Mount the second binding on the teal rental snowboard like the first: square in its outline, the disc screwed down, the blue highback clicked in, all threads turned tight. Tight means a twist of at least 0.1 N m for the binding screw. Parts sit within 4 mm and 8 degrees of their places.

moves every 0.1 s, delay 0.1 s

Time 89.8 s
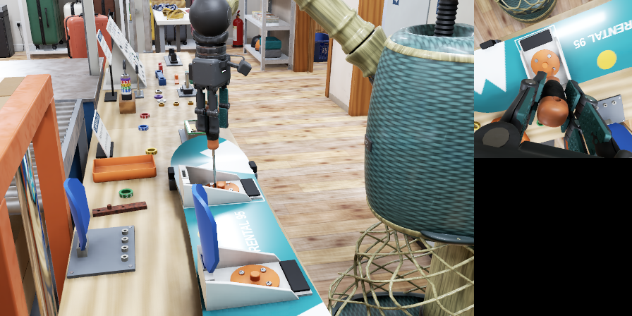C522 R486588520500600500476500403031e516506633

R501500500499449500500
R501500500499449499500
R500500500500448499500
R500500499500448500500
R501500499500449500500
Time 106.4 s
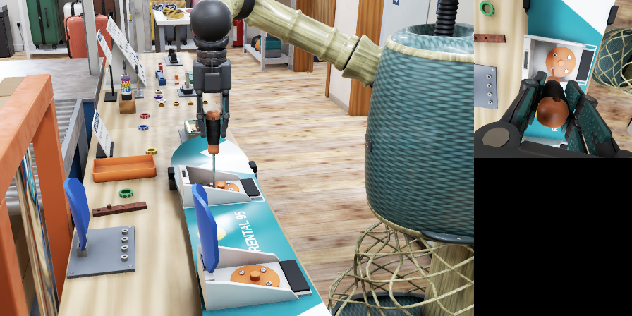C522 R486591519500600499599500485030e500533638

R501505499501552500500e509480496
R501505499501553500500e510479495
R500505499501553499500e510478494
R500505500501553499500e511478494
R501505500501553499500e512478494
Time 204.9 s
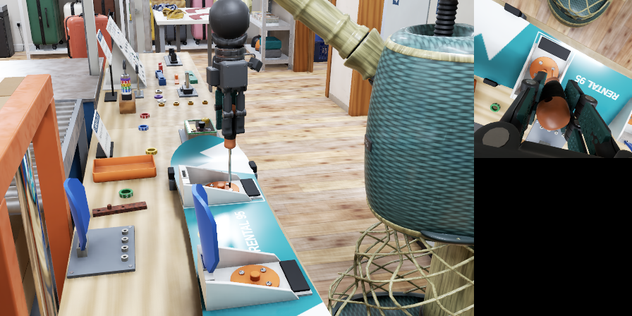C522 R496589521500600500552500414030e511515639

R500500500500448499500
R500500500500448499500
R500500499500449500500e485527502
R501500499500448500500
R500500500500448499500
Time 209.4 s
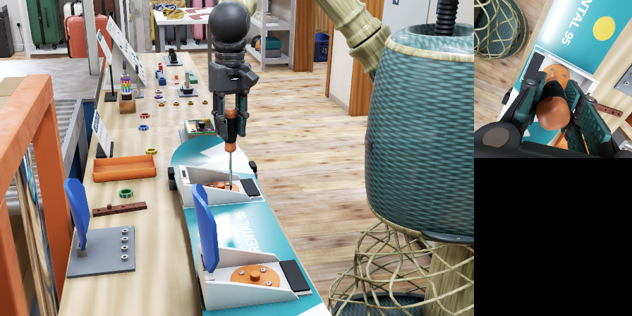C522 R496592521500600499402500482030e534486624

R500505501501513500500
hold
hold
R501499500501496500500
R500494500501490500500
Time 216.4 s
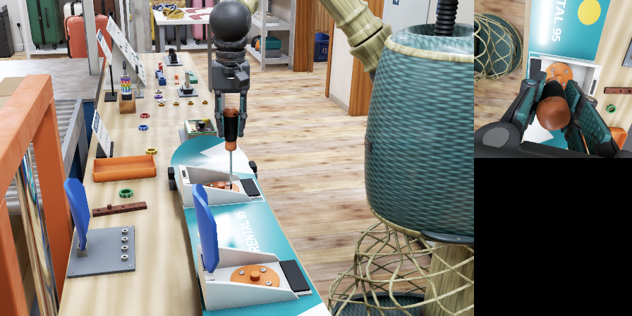C522 R496590521500600500400500491030e532487626

R499500500499450499500
R499500500499449500500
R500500500499448500500
R501500500500448500500
R500500500500448499500e478530511
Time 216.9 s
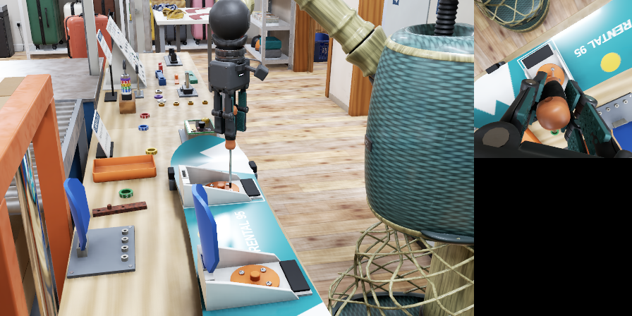C522 R496590521500600500459500409030e518504635

R500500500500449499500
R500500500499449500500
R501500499499449500500
R500500500500448500500
R499500500500448500500e484528504
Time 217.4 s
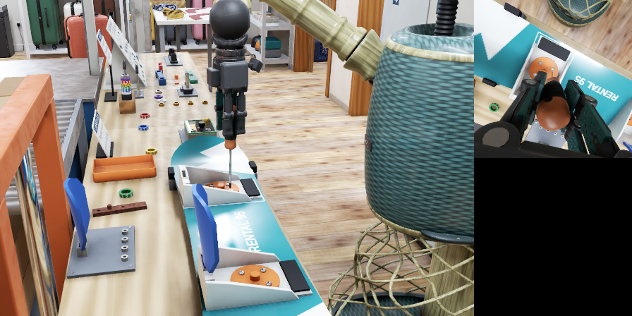C522 R496590521500600500544500410030e510516639

R500500500500448499500
R501500500500449499500
R501500499500449500500
R500500499500448500500
R500500500500448500500e488526501
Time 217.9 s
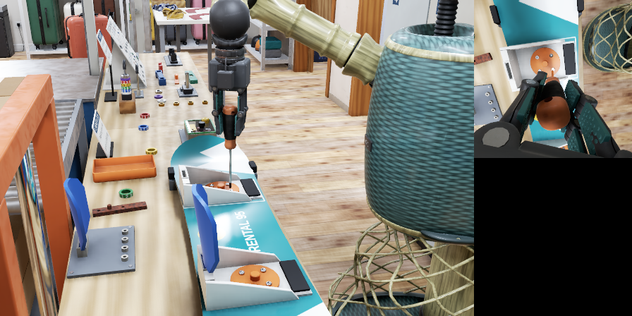C522 R496590521500600500600500497030e502532641

R500500500499448499500
R500500500500448499500
R500500500500449500500
R500500499500448500500
R500500500500448500500e492522498
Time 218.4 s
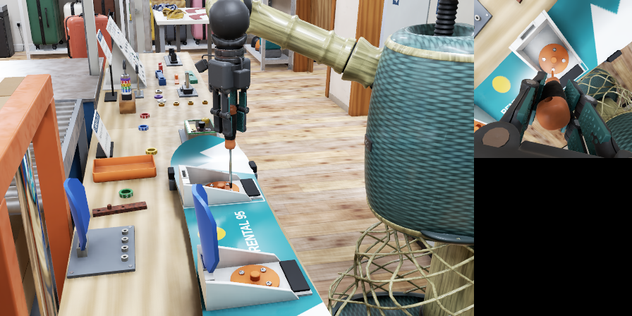C522 R495590521500600500558500581030e497544641

R500500500499449500500
R500500500500452500500
R501500500500470500500
R501500499500490500500
hold
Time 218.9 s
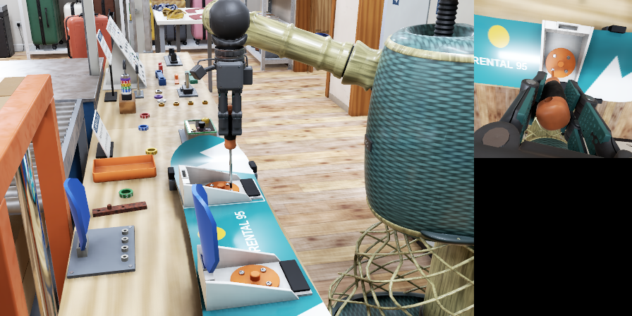C522 R495590521500600500496500600030e494551640

R500499500500500500500
hold
R500500500
R500502499
R501504499
R501506500
R500508500500503500500
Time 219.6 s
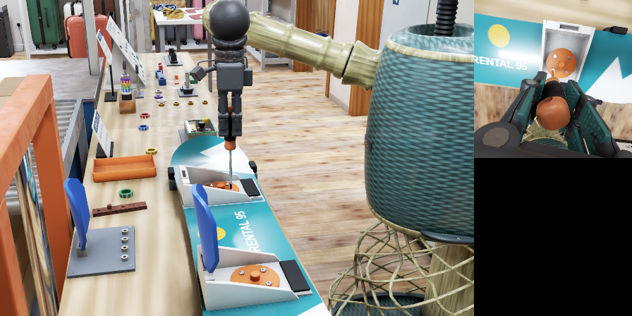C522 R496591521500600500496500600030e494552640

R500506500500522500500e501498501
R501505500500542500500e504489502
R501505500500551500500e505485502
R501505500500553500500e506484502
R500505499500552500500e506484501
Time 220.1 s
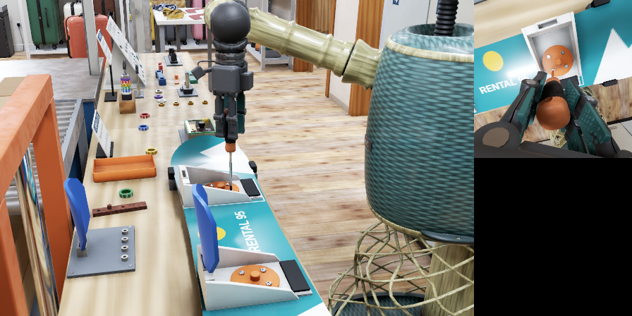C522 R496592521500600500555500584030e496545641

R500505499500552500500
R500505499500553500500
R501505500500553500500
R501505500500553500500e508481500
R501505500501553500500e508481499
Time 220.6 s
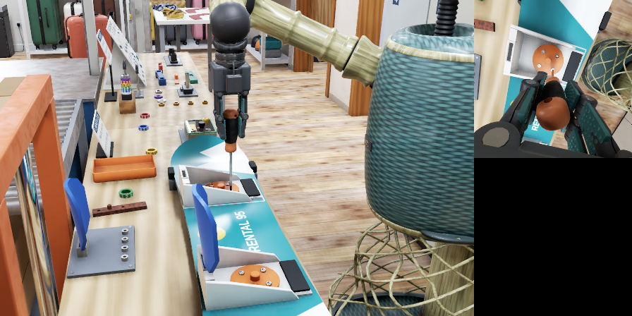C522 R496592521500600499600500500030e501534641

R500505499501553500500e509480497
R500505499501552500500
R500505500501553500500
R501505500501553500500
R501505499501553500500
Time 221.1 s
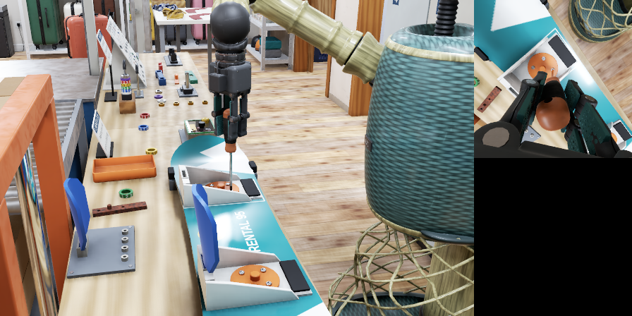C522 R496592521500600499555500416030e507521640

R501505499501553500500e513477493
R500505499501553499500
R500505500500553499500
R500505500500552500500
R501505499501552500500
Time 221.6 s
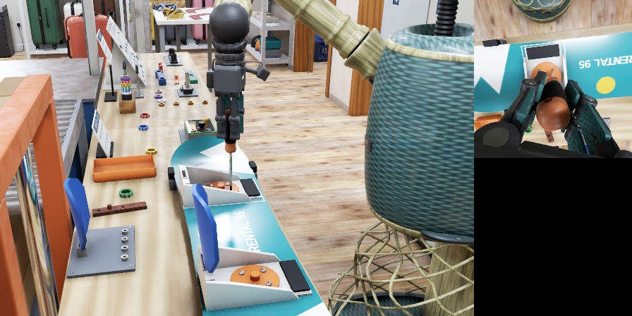C522 R496592521500600499460499408030e516506636

R500505499501553500500e519474487
R500505500501553500500e519475486
R500505501501553500500
R500505500501549500500
R500505500501531500500
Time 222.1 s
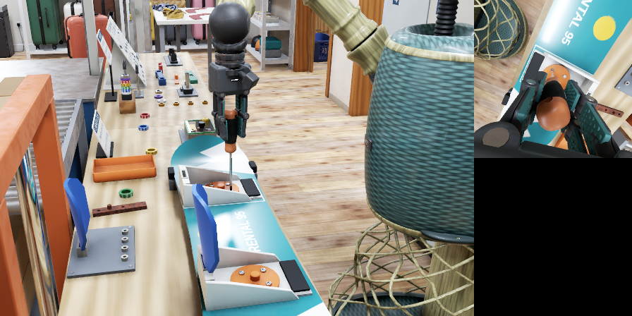C522 R496592521500600499404500473030e525495630

hold
hold
hold
R501499500501497500500
R501494500501490500500
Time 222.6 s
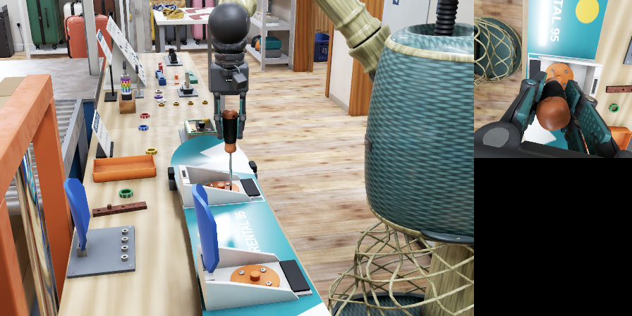C522 R496592521500600499400500499030e529490627

R500494501500473499500
R500497500500457499500
R499500500499450500500
R500500499499448500500e475531515
R500499500500448500500
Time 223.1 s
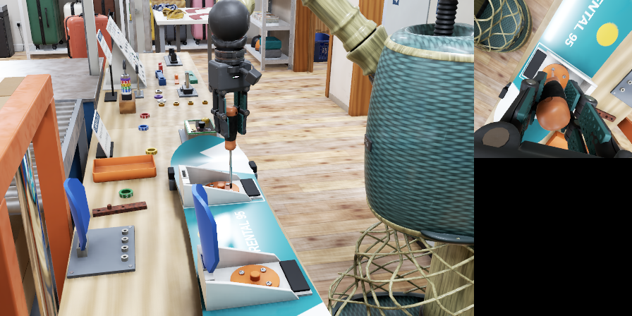C522 R496590521500600500422500437030e520502634

R500500500500448500500
R500500500500449499500
R501500500500448499500
R500501500499449499500e482529507
R500501499499449500500
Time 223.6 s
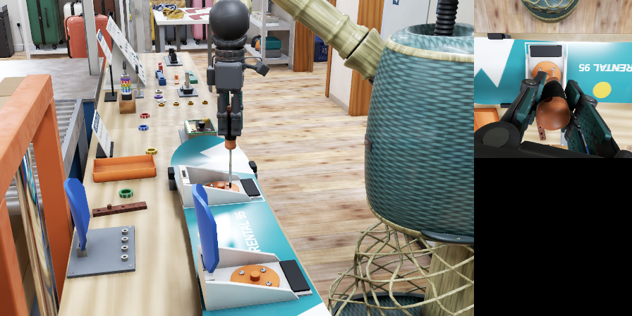C522 R496590521500600500510500400030e509517639

R500500500500448500500
R500499500500448500500
R500500499500448499500e486527503
R500500500500448499500
R500500500500448500500
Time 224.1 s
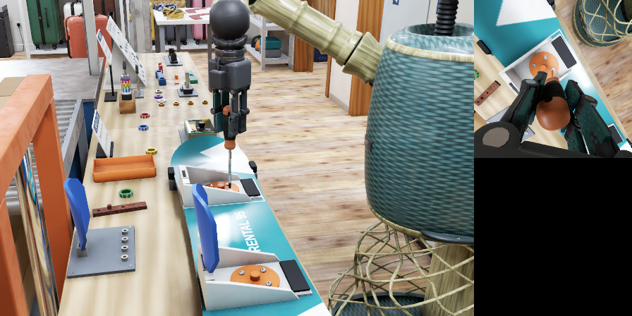C522 R496590521500600500588500453030e502530641

R501500499499448500500
R501500499500448499500e489525500
R499500500500449500500
R500500500500449500500
R501500500500448500500
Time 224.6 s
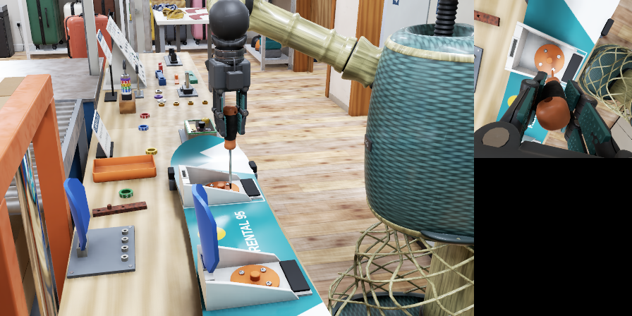C522 R495590521500600500593500538030e498540641

R500500500500448499500e492522498
R500500500500448499500
R500500500500448500500
R501500499499452500500
R500500499500470500500
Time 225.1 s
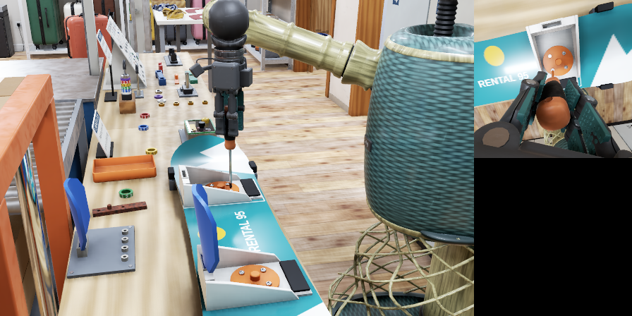C522 R495590521500600500520500598030e494550640

R500500500500490500500e498506498
hold
R500500500500500500500
hold
hold
